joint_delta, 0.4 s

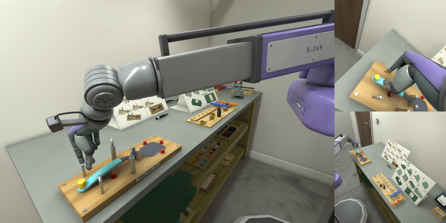R joints -43 81 182 -31 -62 67, 637 447 100, -2 5 -100, 98 -22 -3, 9, tips 15 28 122, 15 67 123, 7 36 86, -9 31 78, -18 32 70. Torso joints 704. Base. Camera 282 664 358, 43 -84 -32, -89 -46 -1

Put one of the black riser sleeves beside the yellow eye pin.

R554532432497454513501t500500500i499500500m500500500r500500499l500500501 B500500500
